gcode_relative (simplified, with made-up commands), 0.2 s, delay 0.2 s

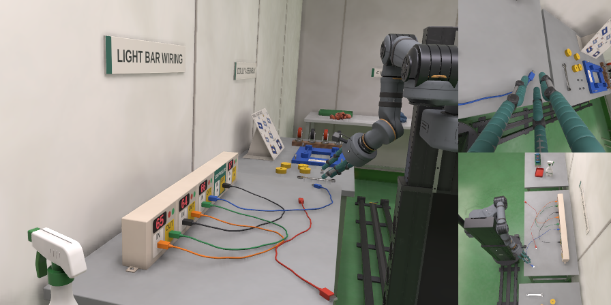R -298 -347 72, -50 -58 -64, -42 -48 76, 30. Base. Camera 1197 -297 442, -94 -27 -21, -28 96 4

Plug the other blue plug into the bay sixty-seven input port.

G91 G1 X-6.3 Y-4.8 Z-0.1 A-0.1 B0.0 C1.8 S29.7
